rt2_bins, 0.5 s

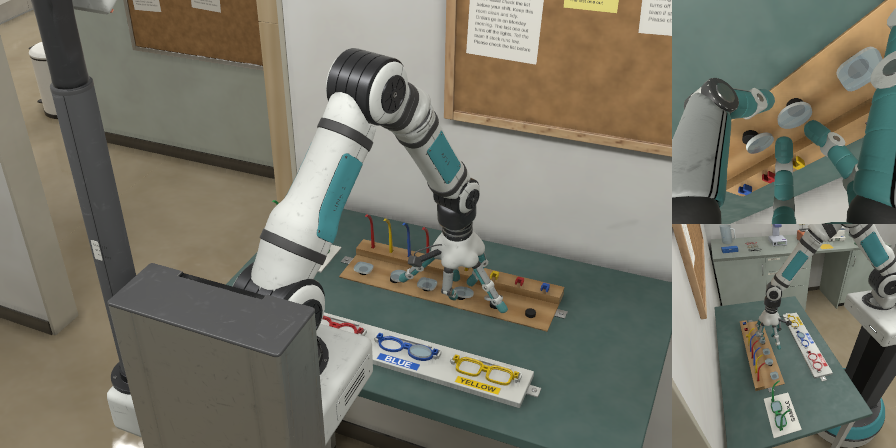R 577 -113 54, 15 0 -99, 99 -6 15, 39, tips 0 -27 146, 111 -36 131, 17 23 147, -16 22 146, -109 -35 132. Base. Camera -775 -559 1146, 74 40 -55, 44 -89 -5

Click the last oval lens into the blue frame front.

0 136 128 126 128 127 128 192 128 128 128 128 128 128 128 128 128 128 128 128 128 128 128 128 128 128
